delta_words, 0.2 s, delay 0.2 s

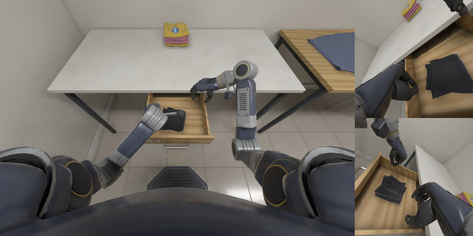R 116 482 389, -8 100 3, -93 -9 34, 47, tips 15 16 125, 21 78 125, 4 78 125, -12 78 121, -28 80 110. L -105 543 310, -9 100 2, 22 4 -98, 0, tips 15 -43 124, 17 -51 125, 7 -44 71, -10 -40 63, -21 -39 57. Base. Head 0 60. Camera 1346, 0 87 50, 100 0 0

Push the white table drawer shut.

Rt501500500i500500500m500501500r500499500l500500500 L right 13 up 12 near 34 cw 9 tipright 1t501498499i501502499m500500495r500499496l500499496 B500500500 E500499
